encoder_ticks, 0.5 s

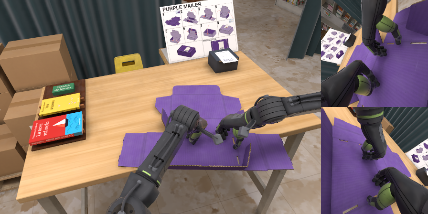R joints 92 8 -86 97 61 -76 64, 458 112 818, -3 0 -100, 88 47 -3, 40, tips 15 19 124, 21 77 125, 5 71 125, -13 75 122, -27 77 109. L joints 75 59 -66 108 78 -67 -5, 504 225 814, 13 15 -98, -65 76 3, 0, tips 9 -44 122, 19 -37 119, 5 -51 124, -12 -47 120, -28 -52 108. Torso joints 226. Base. Camera -29 443 1461, 75 -15 -64, -24 -97 -6
3094,2141,1065,3156,2745,1182,2777,40,15,19,124,21,77,125,5,71,125,-13,75,122,-27,77,109,2906,2717,1295,3280,2937,1283,1987,0,9,-44,122,19,-37,119,5,-51,124,-12,-47,120,-28,-52,108,226,0,0,2048

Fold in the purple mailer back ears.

3041,2338,1116,3238,2921,1441,2268,40,15,18,124,21,74,125,4,74,125,-13,75,122,-28,78,109,2896,2715,1288,3271,2936,1287,1980,0,18,-68,110,20,-34,118,5,-42,121,-12,-47,120,-28,-52,108,226,0,0,2048
